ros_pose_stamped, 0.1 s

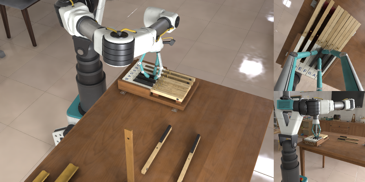R 387 -105 809, 1 -5 -100, -12 -99 5, 23, tips 0 -15 199, 15 8 200, -19 11 199. Base. Camera 728 -1265 1764, -26 71 -66, 94 33 -2
pose: {position: {x: 0.3873, y: -0.1053, z: 0.8092}, orientation: {x: 0.998, y: -0.061, z: 0.008, w: 0.026}}
gripper: {position: 0.0232}
thumb: {thumb_x: 0.0000, thumb_y: -0.0147, thumb_z: 0.1986}
index: {index_x: 0.0153, index_y: 0.0083, index_z: 0.2003}
middle: {middle_x: -0.0189, middle_y: 0.0112, middle_z: 0.1992}
base: {forward: 0.0000, left: 0.0000, turn_left: 0.000}

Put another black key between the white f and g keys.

pose: {position: {x: 0.3919, y: -0.1176, z: 0.8341}, orientation: {x: 0.996, y: -0.091, z: 0.006, w: 0.025}}
gripper: {position: 0.0293}
thumb: {thumb_x: 0.0000, thumb_y: -0.0148, thumb_z: 0.1986}
index: {index_x: 0.0243, index_y: 0.0122, index_z: 0.1973}
middle: {middle_x: -0.0184, middle_y: 0.0112, middle_z: 0.1991}
